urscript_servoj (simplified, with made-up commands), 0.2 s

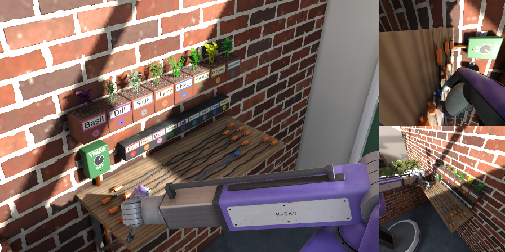R joints -28 70 128 -61 -67 36, 657 123 12, -5 -74 -67, 100 -4 -3, 0, tips 14 36 122, 16 62 122, 6 33 79, -8 29 72, -17 31 63. Torso joints 712. Base. Camera -41 696 878, 58 -62 -53, -73 -68 0
servoj([-0.4810, 1.2191, 0.128, -1.0623, -1.1700, 0.6369])
rq_move(255)
set_thumb([0.014, 0.036, 0.122])
set_index([0.016, 0.062, 0.122])
set_middle([0.006, 0.033, 0.079])
set_ring([-0.008, 0.029, 0.072])
set_little([-0.017, 0.031, 0.063])
set_torso([0.712])
set_base([0.000, 0.000, 0.0000])

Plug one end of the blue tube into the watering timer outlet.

servoj([-0.4052, 1.2639, 0.097, -0.8393, -1.0072, 0.6155])
set_thumb([0.015, 0.041, 0.120])
set_index([0.016, 0.059, 0.121])
set_middle([0.006, 0.033, 0.077])
set_ring([-0.008, 0.029, 0.069])
set_little([-0.016, 0.031, 0.062])
